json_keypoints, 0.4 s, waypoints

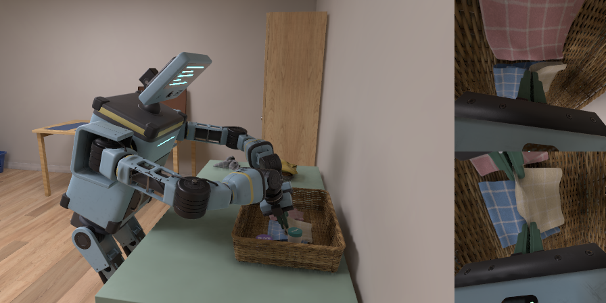R 634 -50 57, 33 23 -91, 94 1 34, 3. L 631 47 56, 34 -23 -91, 94 0 35, 3. Base. Camera 642 -1174 622, -19 95 -25, 98 20 1
{"right": {"points": [593.7, -78.1, 167.0, 622.7, -50.1, 53.4, 644.5, -49.8, 61.4]}, "left": {"points": [590.3, 74.2, 165.9, 641.8, 46.9, 60.4, 620.6, 47.0, 52.5]}, "base": [0.0, 0.0, 0.000]}

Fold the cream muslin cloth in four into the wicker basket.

{"right": {"points": [584.1, -78.3, 156.3, 614.0, -50.1, 43.1, 633.7, -49.9, 50.3]}, "left": {"points": [580.9, 74.2, 155.4, 630.5, 46.8, 49.2, 611.0, 46.9, 42.1]}, "base": [-0.2, 0.1, 0.000]}
